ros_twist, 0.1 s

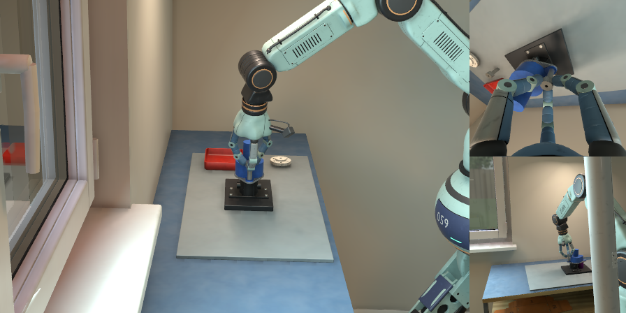R 518 -180 125, -6 -25 -97, 95 27 -13, 16, tips 0 -17 146, 13 9 146, -13 8 146. Base. Camera 1174 1484 781, -33 -88 -34, -94 34 3

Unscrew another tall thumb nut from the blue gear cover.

twist: {linear: {x: 0.000, y: 0.000, z: 0.000}, angular: {x: 0.01, y: 0.00, z: 1.80}}
gripper: {position: 0.002}
thumb: {thumb_x: 0.000, thumb_y: -0.015, thumb_z: 0.006}
index: {index_x: 0.022, index_y: 0.004, index_z: 0.020}
middle: {middle_x: -0.016, middle_y: 0.019, middle_z: 0.012}
cmd_vel: {linear: {x: 0.000, y: 0.000}, angular: {z: 0.00}}
